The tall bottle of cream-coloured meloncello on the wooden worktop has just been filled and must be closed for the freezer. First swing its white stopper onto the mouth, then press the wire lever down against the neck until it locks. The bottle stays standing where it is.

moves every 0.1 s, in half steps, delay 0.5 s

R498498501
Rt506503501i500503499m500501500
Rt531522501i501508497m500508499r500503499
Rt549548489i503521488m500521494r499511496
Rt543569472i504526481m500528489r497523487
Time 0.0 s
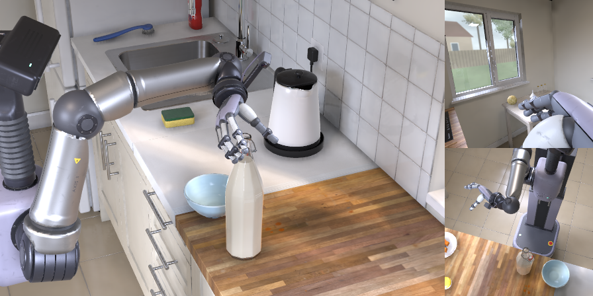C530 R516657531562551440441479422081t513490603i518589604m503590605r489590602e437647542

Rt510575460i504523481m500525486r496526483
Rt489554469m500518487
Rt482529483i501504496m501508493r499508493
Rt488510496i501502498m501501499r500503497
Rt495498505i501494505m500479513r500491507
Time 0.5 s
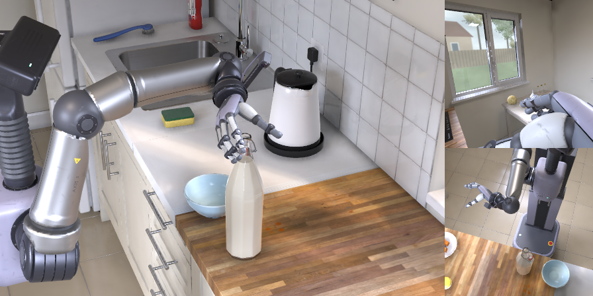C530 R516656531562551440441479422077t543508604i519597601m503599604r489594601e437647542

Rt492491511i502485512m500432512r502454518
Rt486486513i501479515m501413478r505419497
Rt480485510i501485510m501435454r506426461
Rt484492503i501490505m501473457r503458449
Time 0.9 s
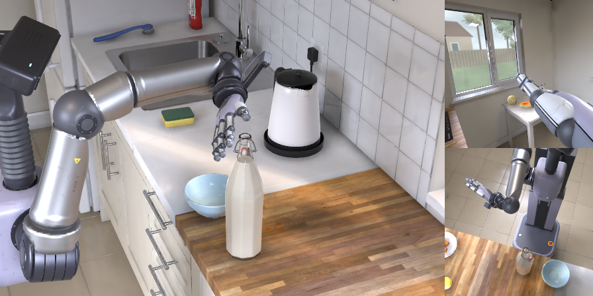C530 R516656531562551440441479422027t554582565i522618585m503626589r486619585e437647542

Rt491495501i500494502r501491466
Rt498498500m500500494
Rt500497501i500498501m500501495r500501496
R493504522497494502500e487500514
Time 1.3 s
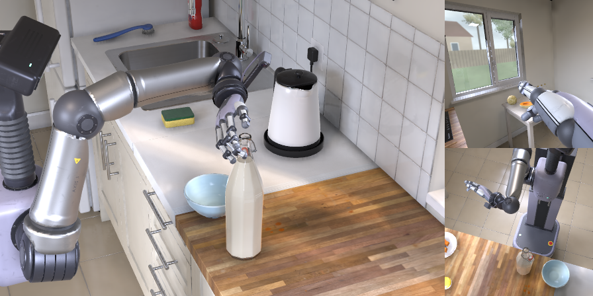C530 R516656531562551440441479422000t543577575i524604596m504560600r489573601e437647542

R484510550493484505500r500500499e476500524
R473520591487470509500e472498519
R463528628483458514500e477496506
R456534647480448516500e486496500
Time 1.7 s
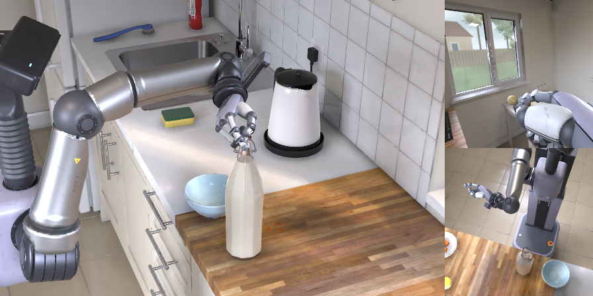C530 R516656531562551440441479422000t527568578i524593601m505533557r492531551e437647542

R454538654480444516500e489498508
R454542651478442518500e485502517
R453544647478442518500e484504526
R454546641478442520500
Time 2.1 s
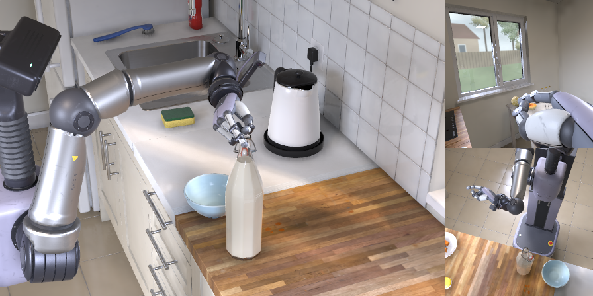C530 R514658537565550443447475419000t528566579i524593602m505534554r492532549e434647544

R457546635479442519500
R459550626478442520500e494506523
R461552619478442518500e515508514
R464552613478442518500e527508508
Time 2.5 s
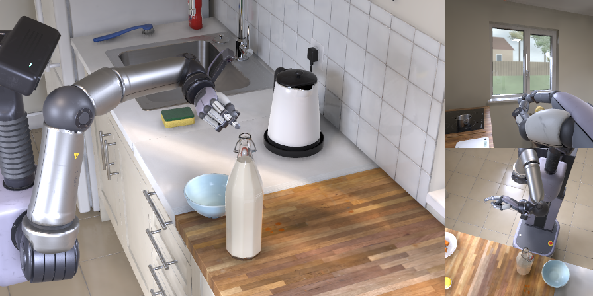C530 R508664562575551457476462411000t528566579i524593602m505534554r492532549e432647546

R468552608478442518500
R470554601477442519500e530508508
R471556598477442519500e536512507
R475550583481448518500e537510504
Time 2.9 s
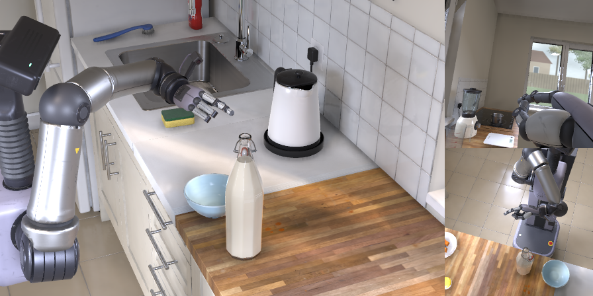C530 R501672585580555476509450414000t528566579i524593602m505534554r492532549e429648550

R481540564486458515500
R490526541491472508500
R493514522
hold
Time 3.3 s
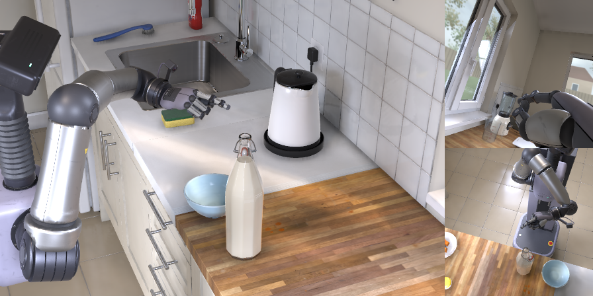C530 R496681603579561494540442429000t528566579i524593602m505534554r492532549e433649552

hold
hold
R500506500498498501500
R499538506493486505500e533510492
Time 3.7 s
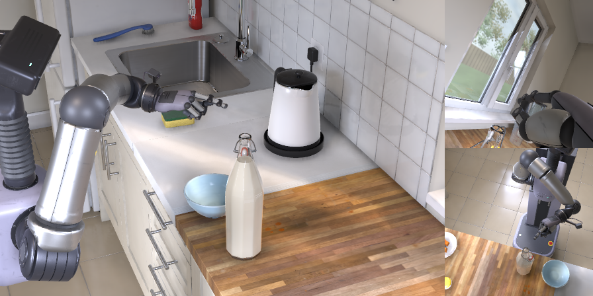C530 R492688615573568508561440448000t528566579i524593602m505534554r492532549e438651553

R498578511490472510500e549516490
R500616514485462513500e559520493
R505632514483458514500
R511636509483456514500
R518628502483458514500
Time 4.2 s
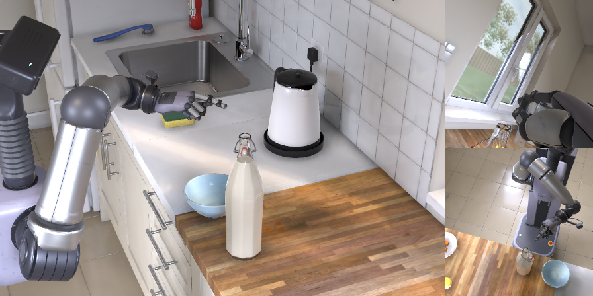C530 R492689616573568509563440450000t528566579i524593602m505534554r492532549e438651553

R530602494488468511500
R538572488
R540542487
R535518488
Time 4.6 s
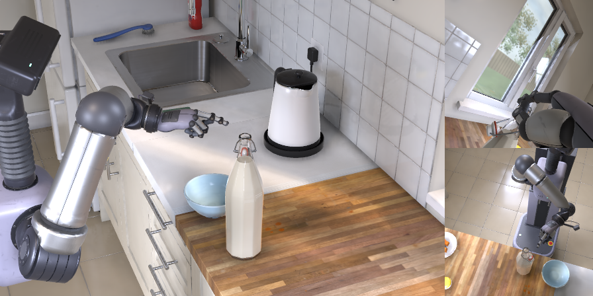C530 R492704619566573516573441467000t528566579i524593602m505534554r492532549e446654552

R524494493
R514474500
R506458505498500501500
R505448511494498502500
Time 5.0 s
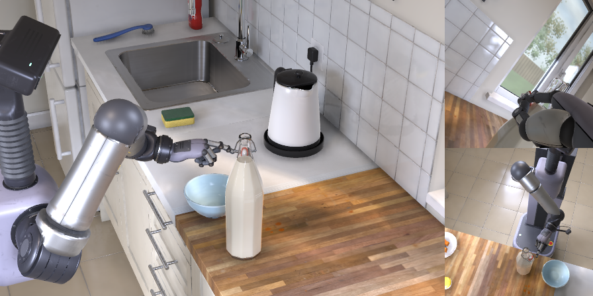C530 R496722618558578522581444486000t528566579i524593602m505534554r492532549e453657551

R504440512491498504500
R504434509488496504500i499501499
R503430501486496505500
R502426492486496505500
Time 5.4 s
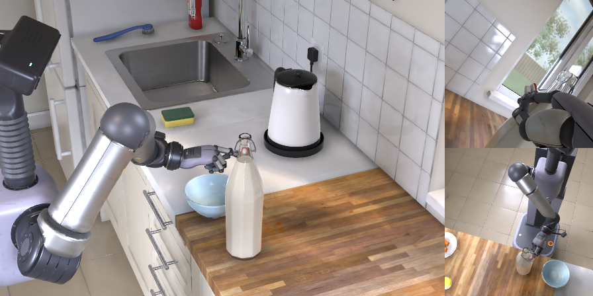C530 R501724617557579523582444487000t528566579i524592602m505534554r492532549e455658550

R501428480486496505500
R499432471486496505500
R499444464485496506500
R498454462485496506500e505496448
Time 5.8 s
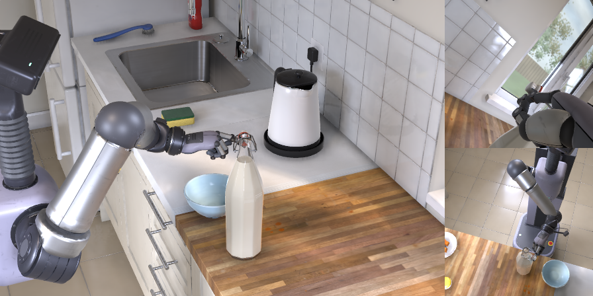C530 R501715619556581520583445490000t528566579i524591602m505534554r492532549e454656547

R498466465486496505500e514504454
R498476472488496504500e519508460
R497478482491498504500
R496472491491498504500
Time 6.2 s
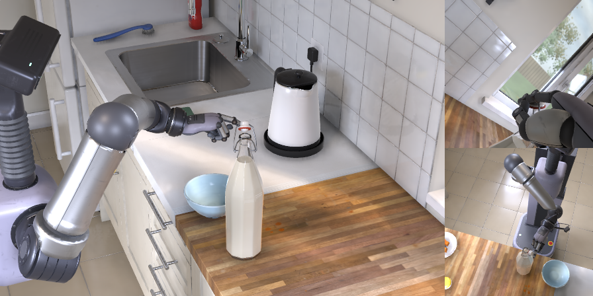C530 R502704616553583515584447496000t528566579i524592602m505534554r492532549e451653540

R496468491491498504500
R495470486490498502500
R498484480i500499501
R498496477i500500501e512506475
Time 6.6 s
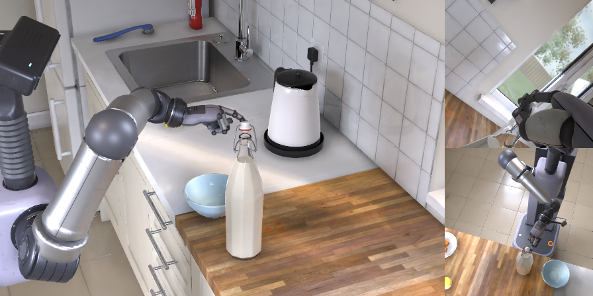C530 R502697610551586509586449503000t528566579i524592602m505534554r492532549e453652532

R500510478e521512474
R499516481e524514478
R499516488
Ri500499500
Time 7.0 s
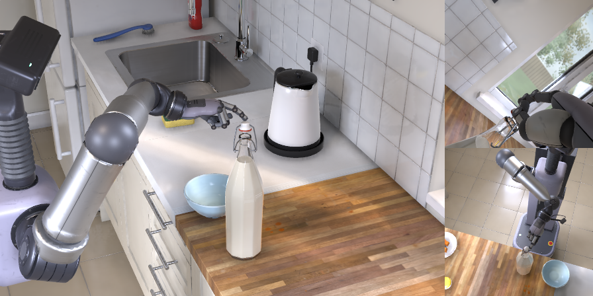C530 R501693608549587505587451506000t528566579i524592602m505534554r492532549e452652529

hold
hold
hold
hold
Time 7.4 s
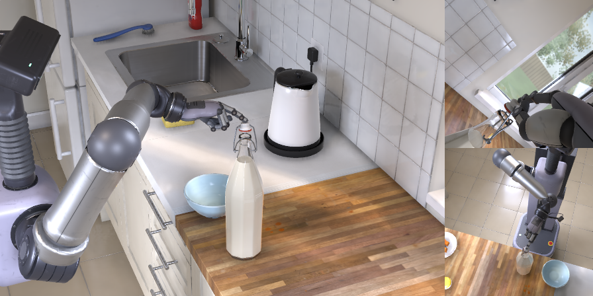C530 R501693604549587504587451508000t528566579i525594602m505534554r492532549e455654525

Ri499498500
hold
R499500503
Ri500498501
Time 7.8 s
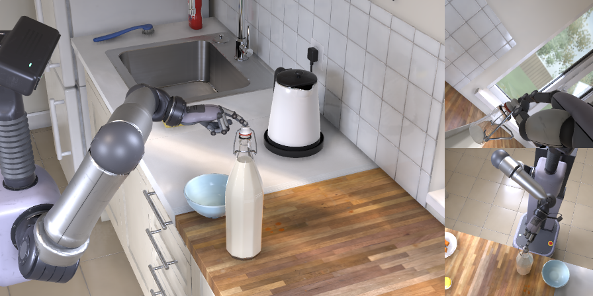C530 R501695603549587504587451507000t528566579i525594602m505534554r492532549e455654525

Ri500497501
hold
hold
Ri500497501
Ri500498501
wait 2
R498496494i500497501
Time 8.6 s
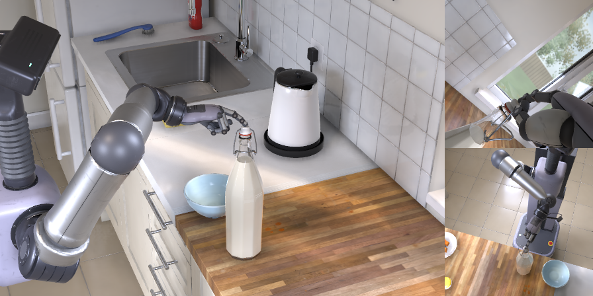C530 R501695603549587504587451507000t528566579i524592601m505534554r492532549e456654525

R498494487
R499502474
R499516467i499498501
R499538467
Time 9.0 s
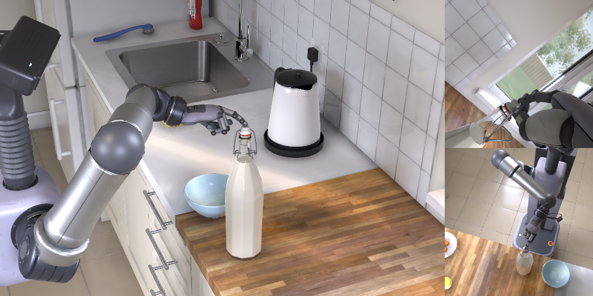C530 R501695603549587504587451507000t528566579i524592602m505534554r492532549e456654525

R501554473i499500501
R500558476i500502499
R499556474
R498552477
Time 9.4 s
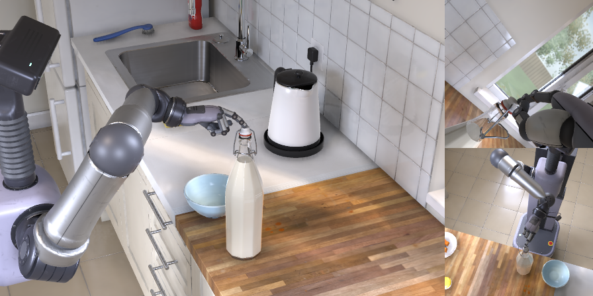C530 R501694601549587504587451508000t528566579i525591602m505534554r492532549e455654523

R498552480
R499550491
R498548501
R497540509
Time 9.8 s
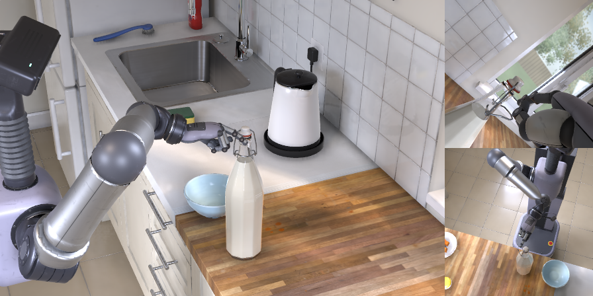C530 R501703596549587504587451507000t528566579i524591603m505534554r492532549e457655519

R499532513i500499501
R498522511500498500500
Ri501500500
Ri500501500
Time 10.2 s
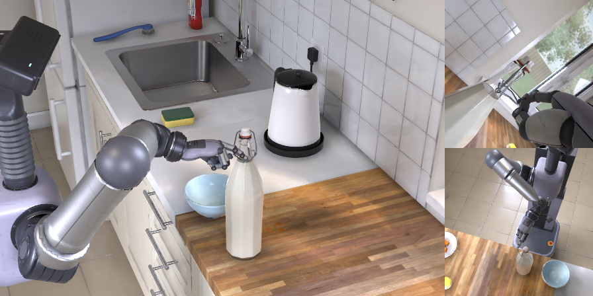C530 R501711593549587504587451507000t528566579i524592602m505534554r492532549e459657518

R498500501500500500500
hold
hold
R489486488
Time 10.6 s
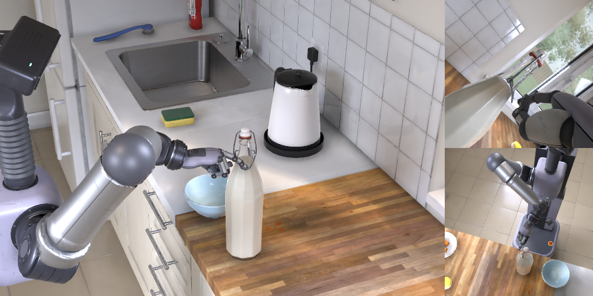C530 R501716594548587504587451508000t528566579i524591602m505534554r492532549e460658521

R476470473
R450446464e482498442
R425426462e491508438
R407412465e491508441
R399406463e486506449
R400406465e478500457
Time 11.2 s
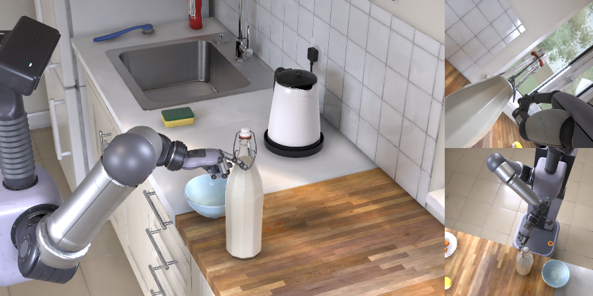C530 R501716594548587504587452508000t528566579i524593602m505534554r492532549e460658521

R406414466e472494466
R432438476
hold
hold
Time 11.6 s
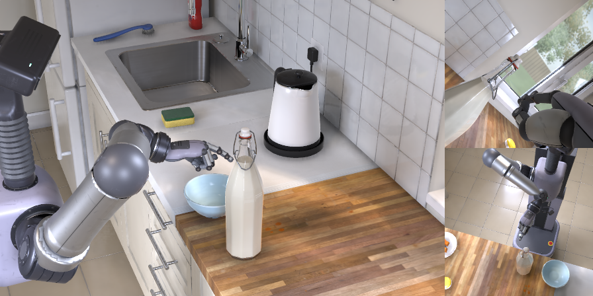C530 R491706588548587505587451508000t528566579i524593602m505534554r492532549e458658512

hold
hold
hold
Rt500499502
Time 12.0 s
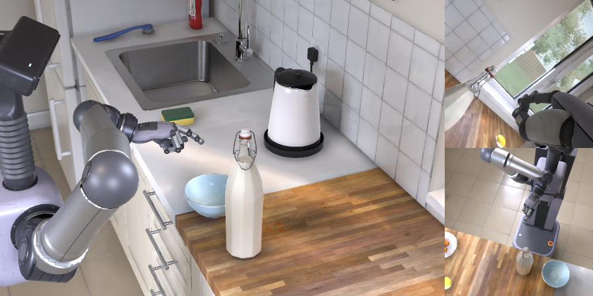C530 R476692583549587505587451508000t528566579i524593602m505534554r492532549e454658506

Rt499487513i498499501m500498510r500498504
Rt494461526i496498501m499508534r500498522
Rt490441524i495496502m499535548r498523549
Rt489439511i496497501m498555539r498548548
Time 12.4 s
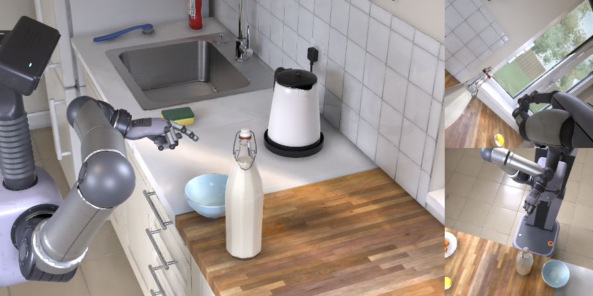C530 R475691582548587504587451508000t528566579i524593602m505534554r492532549e453657505

Rt490462501m499547518r498554529
Rt493478496
Rt496490497m500510499r500515499
Rt498494498r500510498
hold
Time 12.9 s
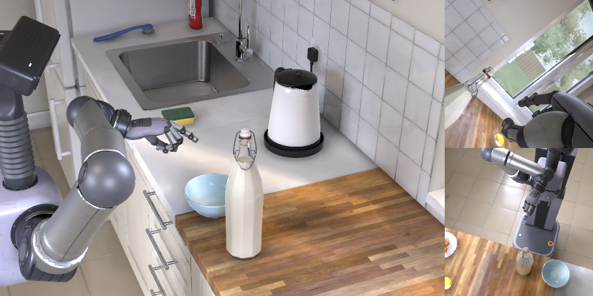C530 R475691582548587504587451508020t523533604i520591603m504540587r492530574e453657505

Rt500498500r500505499
hold
hold
hold
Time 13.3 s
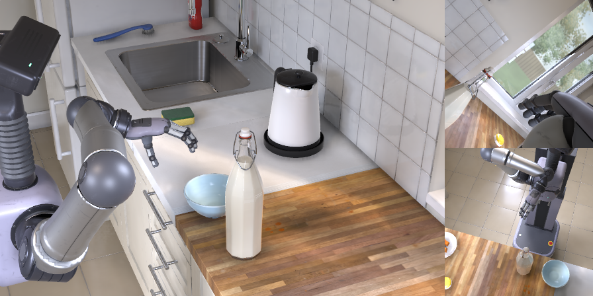C530 R475691582548587504587451508081t513493604i518589604m503587605r490583603e453657505

hold
hold
hold
hold
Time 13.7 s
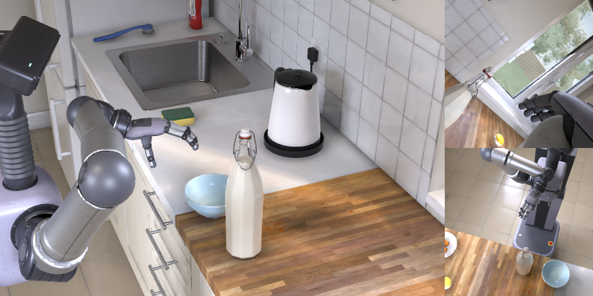C530 R475691582548587504587451508081t513489603i518589604m503589605r489590602e453657505

hold
hold
hold
hold
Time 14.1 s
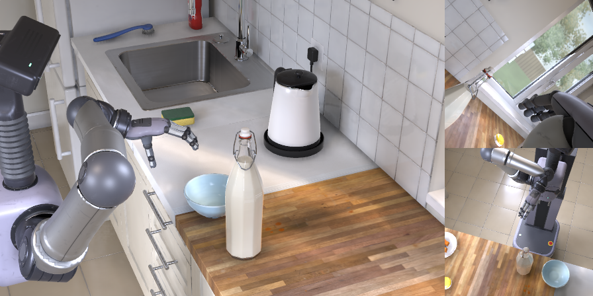C530 R475691582548587504587451508081t513489603i518589604m503589605r489590602e453657505

hold
hold
hold
hold
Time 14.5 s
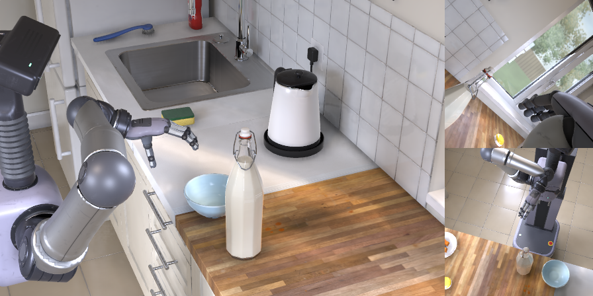C530 R475691582548587504587451508081t513489603i518589604m503589605r489590602e453657505

done
